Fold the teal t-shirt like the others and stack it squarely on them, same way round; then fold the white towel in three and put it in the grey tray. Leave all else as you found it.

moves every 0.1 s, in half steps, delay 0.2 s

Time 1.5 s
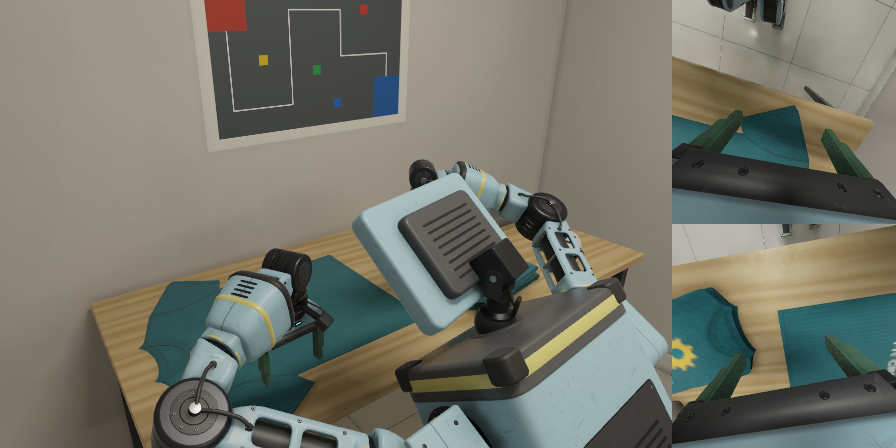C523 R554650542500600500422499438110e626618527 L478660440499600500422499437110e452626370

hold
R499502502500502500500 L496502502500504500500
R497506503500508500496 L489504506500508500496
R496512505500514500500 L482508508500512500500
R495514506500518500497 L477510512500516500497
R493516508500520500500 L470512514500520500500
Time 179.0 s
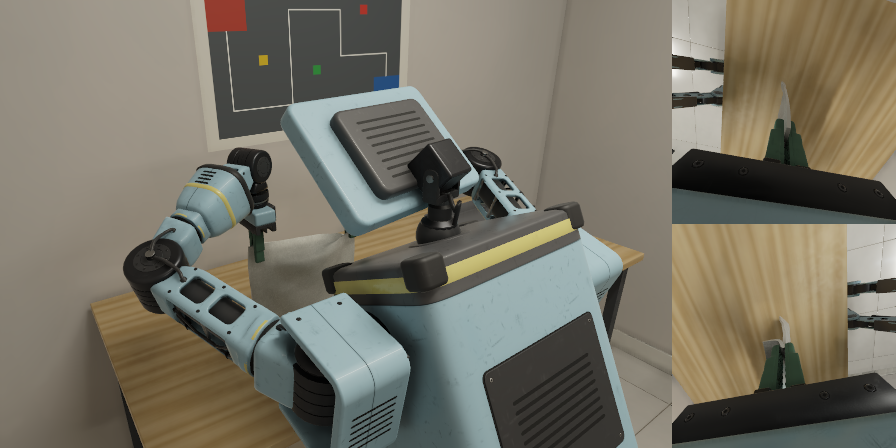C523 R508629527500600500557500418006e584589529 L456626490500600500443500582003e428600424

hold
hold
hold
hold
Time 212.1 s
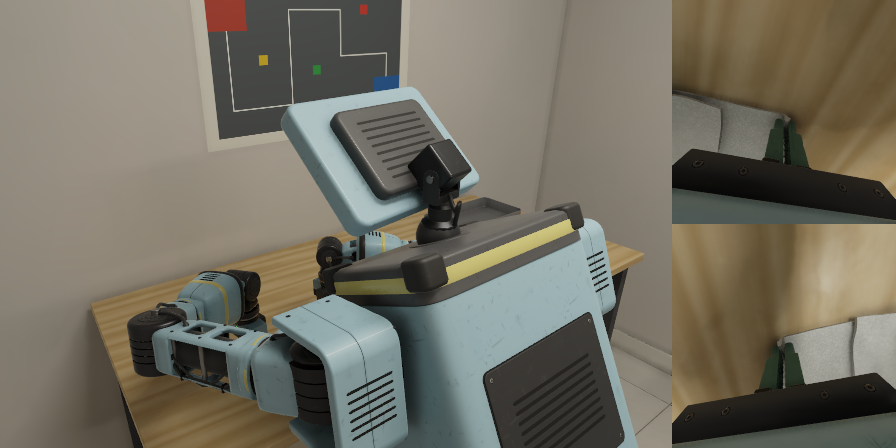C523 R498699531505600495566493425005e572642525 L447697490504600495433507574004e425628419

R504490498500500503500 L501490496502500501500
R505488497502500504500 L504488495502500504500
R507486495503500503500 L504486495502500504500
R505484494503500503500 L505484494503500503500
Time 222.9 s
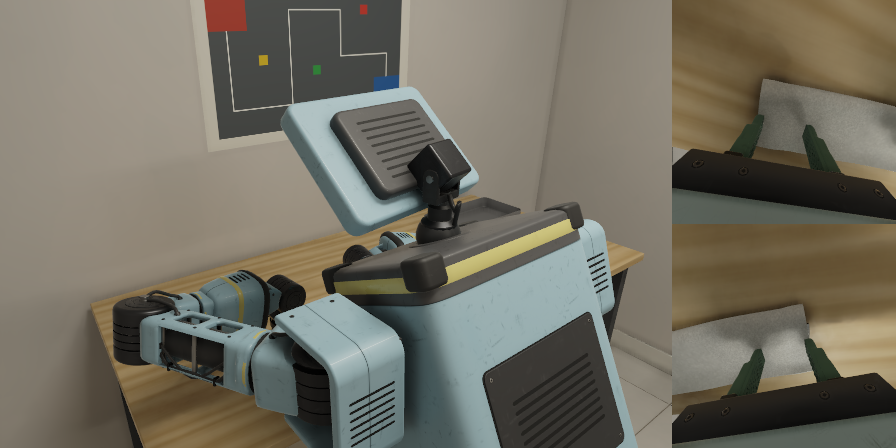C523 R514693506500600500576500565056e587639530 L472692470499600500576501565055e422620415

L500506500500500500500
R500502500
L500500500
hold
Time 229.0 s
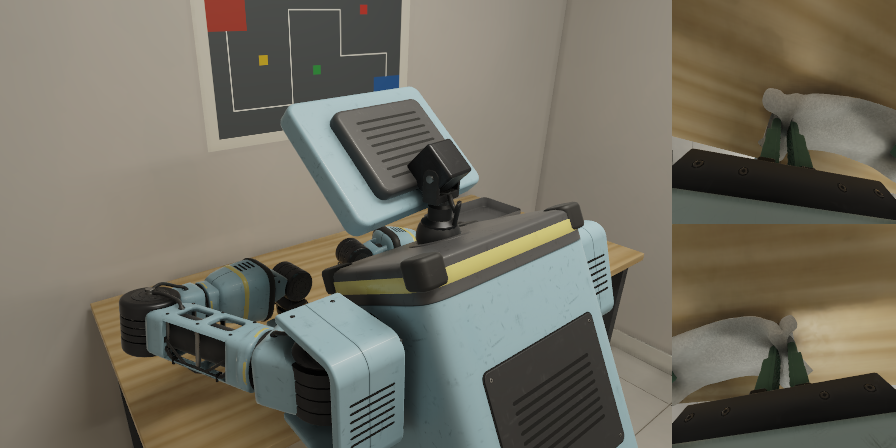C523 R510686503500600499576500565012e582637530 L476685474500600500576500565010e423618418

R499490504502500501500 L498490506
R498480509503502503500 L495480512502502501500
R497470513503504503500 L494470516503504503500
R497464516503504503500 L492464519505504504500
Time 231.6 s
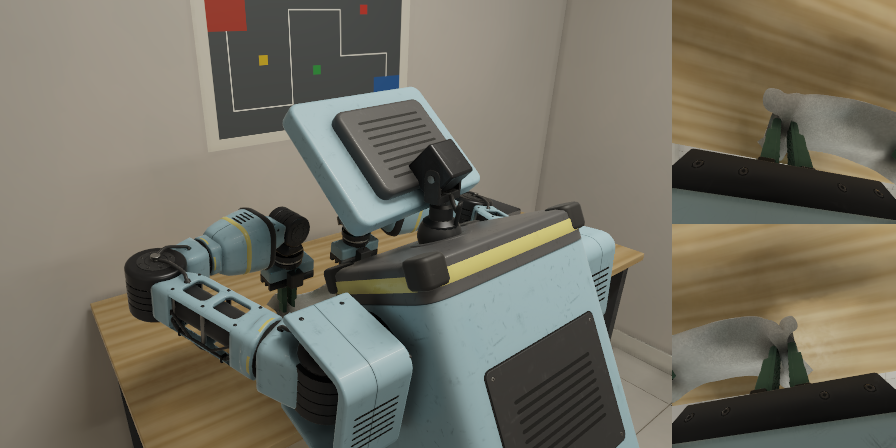C523 R509658516492599511582500557012e585618535 L471657490492599511582500557010e428603423

B502488500
B502486500
B502484500
B502483500
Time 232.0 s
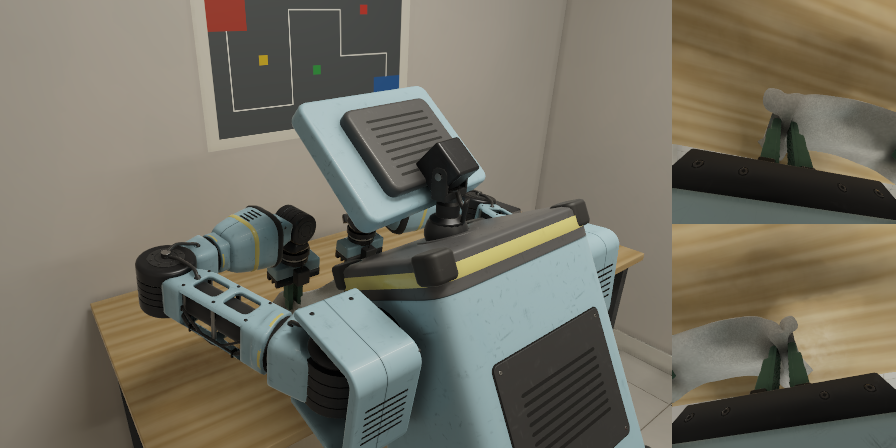C523 R513658520492599511582500557012e589618538 L475657494492599511582500557010e432603427

B502482500
B503480500
B503479500
B503477500
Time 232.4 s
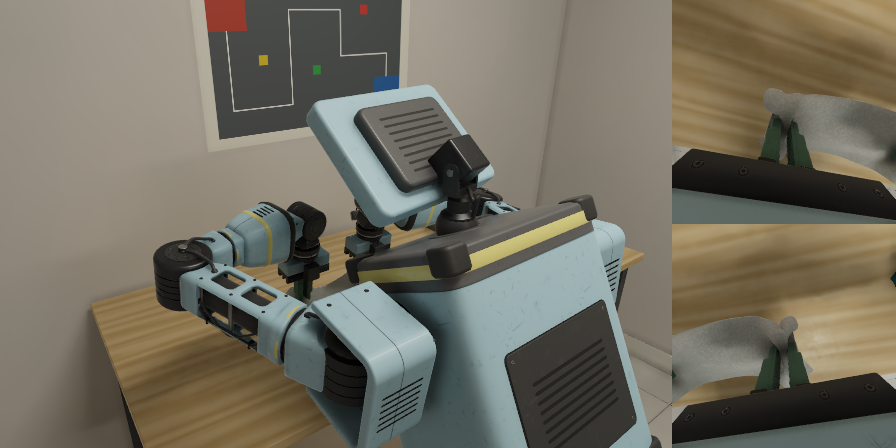C523 R518658524492599511582500557012e595618544 L481657498492599511582500557010e438603433

B503476500
B504475500
B504474500
B504472500
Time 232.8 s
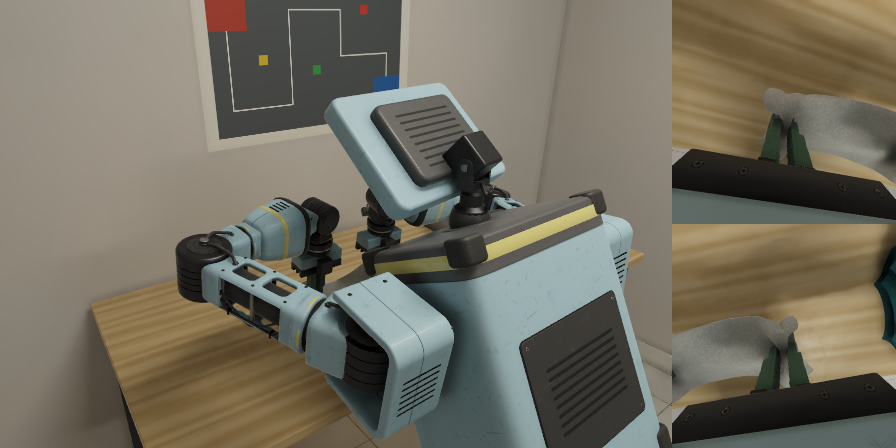C523 R527658532492599511582500557012e603618551 L489657507492599511582500557010e446603440

B504471500
B504470500
B504469500
B504468500
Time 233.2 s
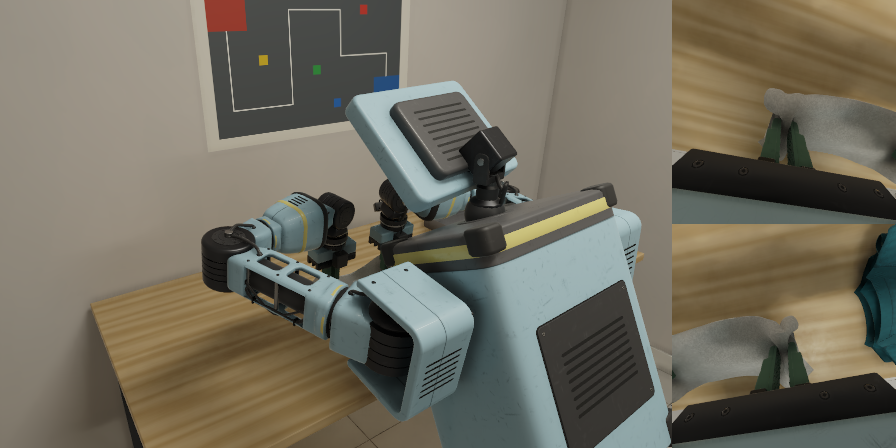C523 R536658541492599511582500557012e613618560 L499657516492599511582500557010e455603449

B504467500
B504466500
B505465500
B505464500
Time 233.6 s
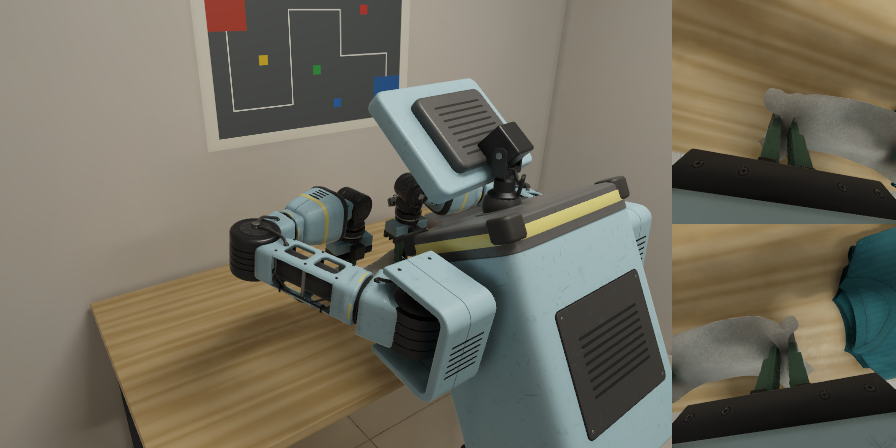C523 R547658551492599511582500557012e624618570 L510657525492599511582500557010e466603459

B505463501
B505463501
B505462500
B505462499
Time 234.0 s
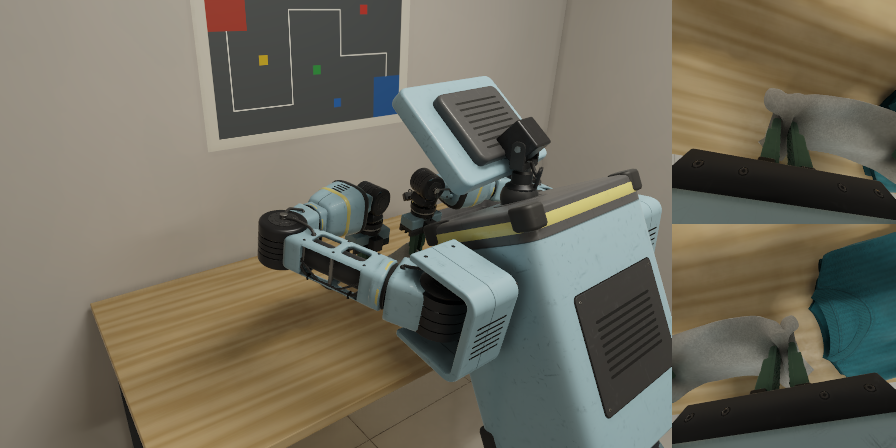C523 R559658563492599511582500558012e635618581 L522657537492599511582500557010e478603470

B505461500
B505461500
B506460500
B506460500
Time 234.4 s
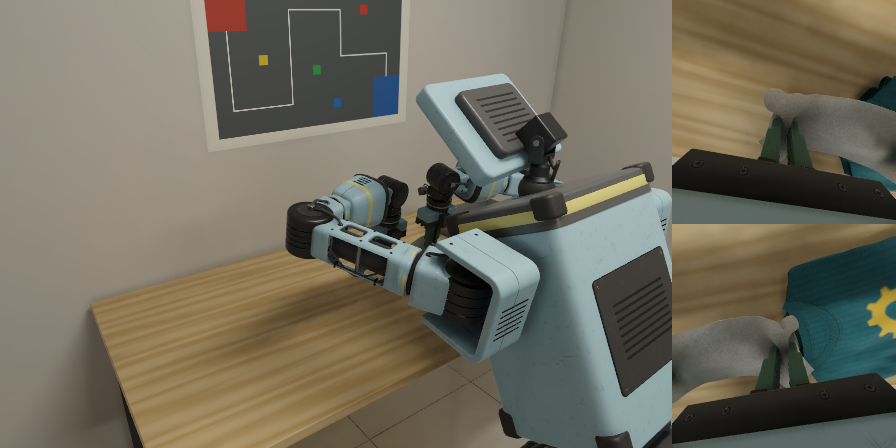C523 R572658574492599511582500558012e648618593 L535657548492599511582500557010e491603482

B505460500
B505460500
B505460500
B505460500
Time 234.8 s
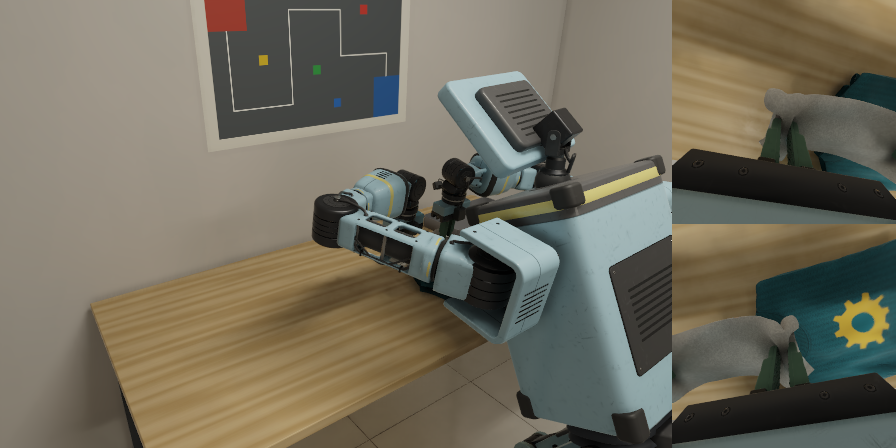C523 R584658585492599511582500558012e662618605 L546657559492599511582500557010e504603494

B506460500
B506460501
B505461501
B505461500
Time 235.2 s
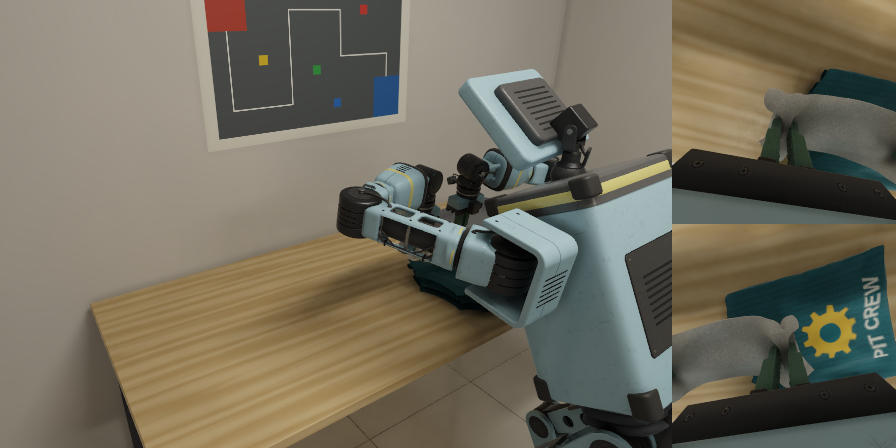C523 R598658599492599511582500558012e675618618 L561657573492599511582500557010e517603506

B505461499
B505461500
B505461500
B505462500
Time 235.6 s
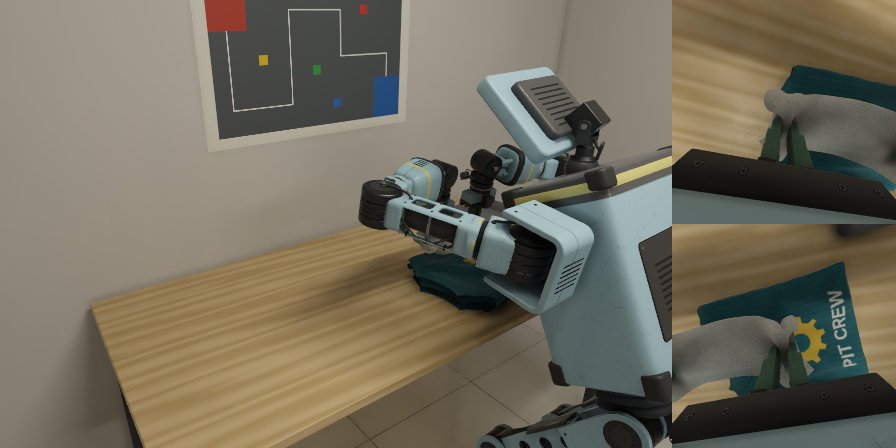C523 R611658611492599511582500558012e688618629 L574657585492599511582500557010e530603518

B505463500
B505464500
B505465500
B505466500
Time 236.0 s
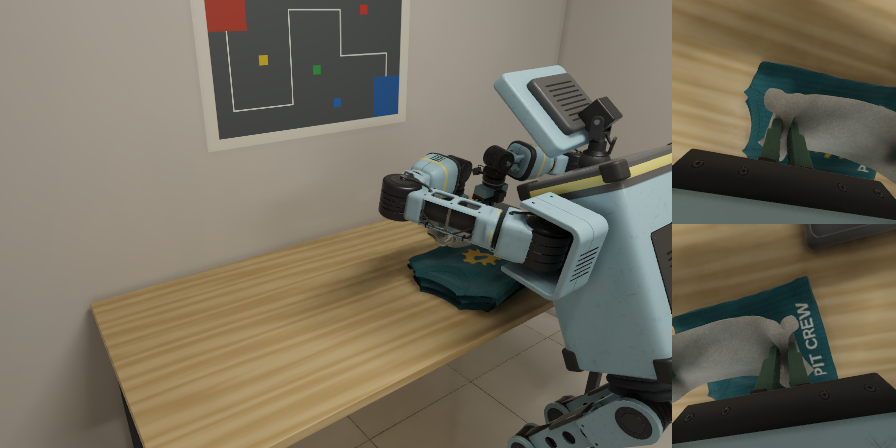C523 R624658622492599511582500558012e700618641 L586657596492599511582500557010e543603529

B505466500
B504467500
B504468500
B504469500
